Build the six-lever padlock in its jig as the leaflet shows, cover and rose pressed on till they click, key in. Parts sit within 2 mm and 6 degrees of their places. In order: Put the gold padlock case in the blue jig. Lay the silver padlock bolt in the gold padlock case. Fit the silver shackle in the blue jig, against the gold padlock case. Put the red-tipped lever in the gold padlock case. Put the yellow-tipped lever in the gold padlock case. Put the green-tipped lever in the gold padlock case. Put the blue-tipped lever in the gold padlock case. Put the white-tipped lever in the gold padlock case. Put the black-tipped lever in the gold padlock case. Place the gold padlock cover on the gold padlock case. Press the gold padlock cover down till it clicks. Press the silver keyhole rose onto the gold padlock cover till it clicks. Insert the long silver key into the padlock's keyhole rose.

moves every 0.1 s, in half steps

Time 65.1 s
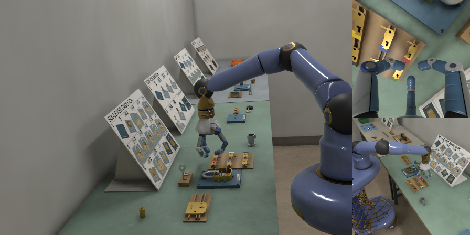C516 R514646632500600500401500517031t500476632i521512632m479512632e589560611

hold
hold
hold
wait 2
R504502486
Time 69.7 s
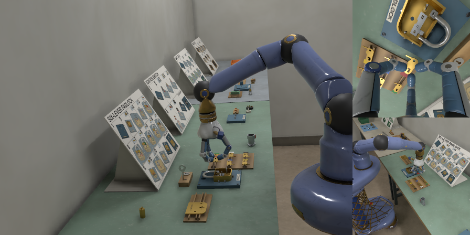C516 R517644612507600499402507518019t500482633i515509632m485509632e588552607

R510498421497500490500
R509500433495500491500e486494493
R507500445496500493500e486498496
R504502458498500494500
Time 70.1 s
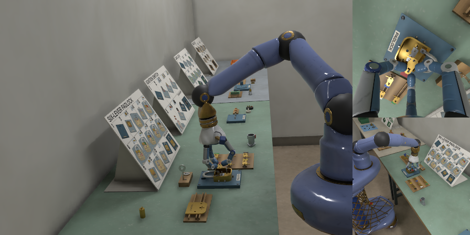C516 R520644597513599497402513517019t500482633i515509632m485509632e585549605

R503502472
R501504486
R501502494499500498500
hold
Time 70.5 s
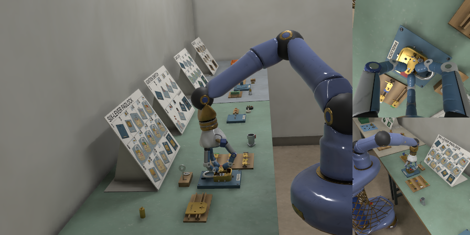C516 R520645593515599497403515517018t500482633i515509632m485509632e584549605

R500500500
hold
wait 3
R502506499
R502510496
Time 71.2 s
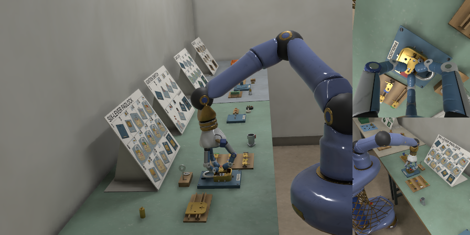C516 R520645593515599497403515517018t500482633i515509632m485509632e584550605

R502510496
R502508499
R500506500
R500504500
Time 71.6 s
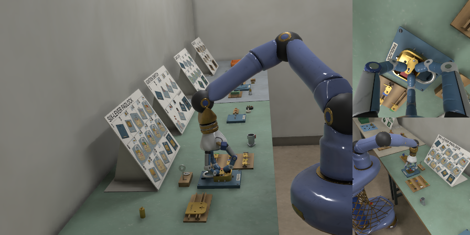C516 R520647593515599497403515517018t500482633i514509632m485509632e583550605

hold
hold
R500500500
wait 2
Rt500501499i501500500m499500500
Rt500497500i504502501m496502501
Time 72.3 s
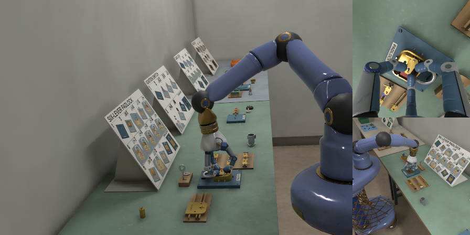C516 R520648593515599497403515517019t500482633i514509632m485509632e583551605

Rt500494500i506503501m494503501
Ri506503501m494503501
Ri506503501
R500500500i506503502
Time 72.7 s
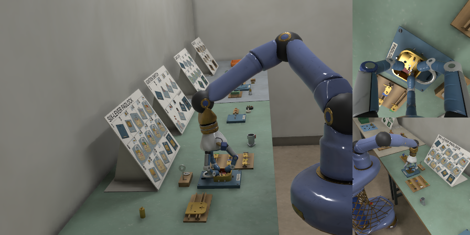C516 R520647593515599496403515517029t500476633i519511631m480511633e583550605

hold
Ri504503502
R500500500
Ri503502502
R500498500
R500496500i502501502
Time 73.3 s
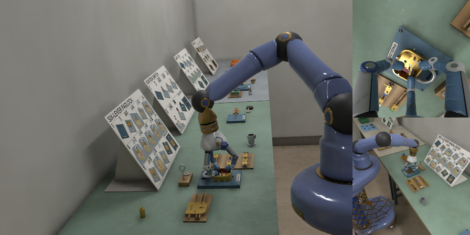C516 R521647593515599496403515517034t500476633i523513633m479512633e584550605

R500486500
R498474501500500503500i500500501
R496470511503500513500i498499499
R495472519506500523500
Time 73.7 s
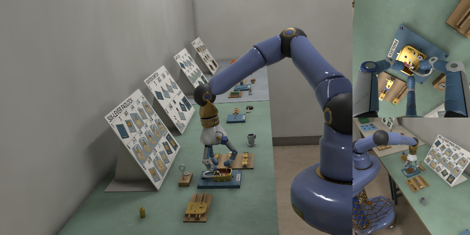C516 R520642594508600498402509518034t500476633i523513634m479512633e587547604

R497480518505500519500i498499499
R497490513502500512500
hold
R498500501500500503500
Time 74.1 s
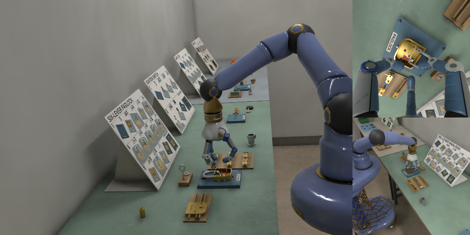C516 R519640597500600500402500518033t500476633i521512633m479512633e593545604

R500500500
hold
R501500502
R509500511
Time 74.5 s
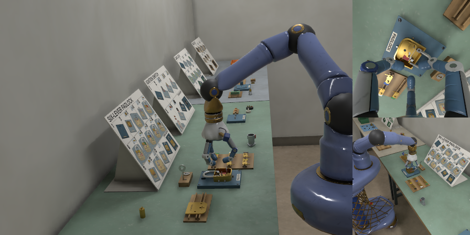C516 R519640597500600500402500518033t500476633i521512633m479512633e593545604

R519502523
R533504540
R544504557
R554506569
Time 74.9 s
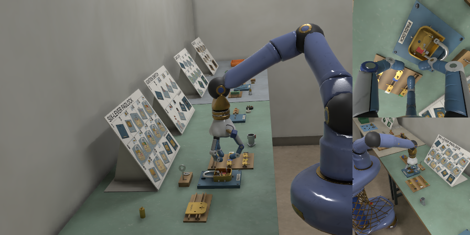C516 R527641607500600500402500518033t500476633i521512633m479512633e600546605

R558510574502498499500
R554512569
R548512559
R538510546
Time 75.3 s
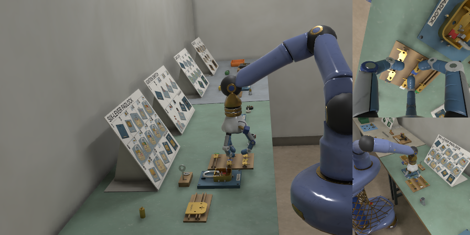C516 R538643622500600500401500517033t500476633i521512633m479512633e610548607

R526510535
R515510521
R508508509
R503504503
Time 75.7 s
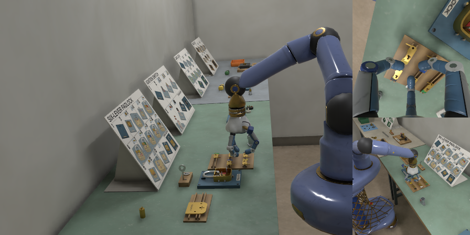C516 R541645626500600500401500517033t500476633i521512633m479512633e613550607

R501502502
hold
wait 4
R504504489
R506508479
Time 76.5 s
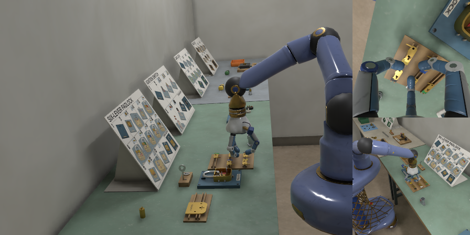C516 R542646625500600500401500517033t500476633i521512633m479512633e613550607

R506512479
R504518486498502501500
R502520493
R500518497500500500500e501514507
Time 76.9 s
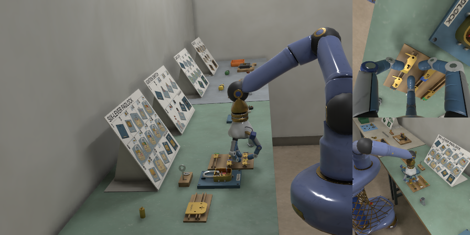C516 R543649622500600500402500518033t500476633i521512633m479512633e614550607

R500514500
R500512500
hold
hold
